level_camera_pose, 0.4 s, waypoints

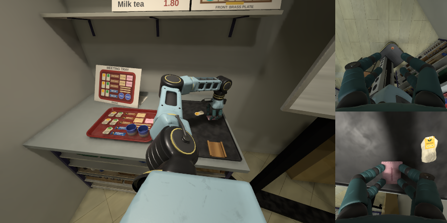R 286 455 557, 0 100 1, -9 -1 100, 27, tips 19 -20 131, 19 23 131, -19 22 132, -19 -20 131. L -247 245 -348, 0 100 -1, -63 0 78, 40, tips 19 28 131, 19 -28 131, -19 -28 131, -19 28 131. Base. Head -83 37. Camera 1315, 0 60 80, 100 0 0
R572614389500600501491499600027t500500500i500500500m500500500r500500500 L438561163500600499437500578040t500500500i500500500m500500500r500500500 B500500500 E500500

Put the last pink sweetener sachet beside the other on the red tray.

R547614393500600500435500576012t500504499i500497499m500492498r500507498 Li500500501m500500501r500500501
